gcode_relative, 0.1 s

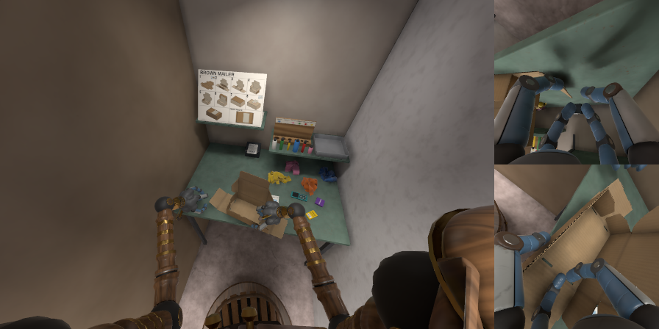R 546 -143 46, 41 52 -75, 85 -51 11, 136, tips 0 -78 178, -13 0 156, 0 77 178, -45 0 177. L 684 182 78, 51 -46 -72, 10 87 -49, 20, tips 0 25 179, 47 0 178, 0 -15 168, -27 0 180. Base. Head -8 47. Camera 111 -12 973, 67 -10 -74, -14 -99 0

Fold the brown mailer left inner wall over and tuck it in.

T1 G91 G1 X0.0 Y0.0 Z0.0 A0.0 B0.0 C0.0 S120.7
T2 G91 G1 X0.0 Y0.0 Z0.0 A0.0 B0.0 C0.0 S8.0
T2 M100 (middle) 0.0 3.9 -3.4
